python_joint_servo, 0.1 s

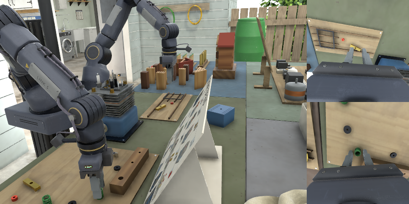R joints 30 47 12 78 -35 53 -30, 525 -404 28, -1 0 -100, -48 88 0, 32. L joints 13 25 16 104 -32 57 -147, 446 242 154, 0 0 -100, 22 -98 0, 26. Torso joints 524. Base. Camera 926 -806 462, -45 82 -34, 88 47 -5
right.servo_j([0.523, 0.828, 0.203, 1.357, -0.605, 0.923, -0.531])
right.gripper.move(0.032)
left.servo_j([0.218, 0.433, 0.275, 1.814, -0.561, 0.999, -2.558])
left.gripper.move(0.026)
torso.move(0.524)
base.move(0.000, 0.000, 0.000)

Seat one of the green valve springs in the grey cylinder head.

right.servo_j([0.525, 0.823, 0.204, 1.366, -0.605, 0.911, -0.529])
right.gripper.move(0.000)
